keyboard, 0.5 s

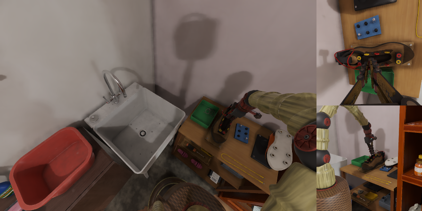R 500 683 398, 16 96 21, -60 27 -75, 5. Base. Head 39 54. Camera 841, 0 81 59, 100 0 0

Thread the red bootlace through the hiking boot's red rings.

> d3 r23 s2 k10 j8 x4
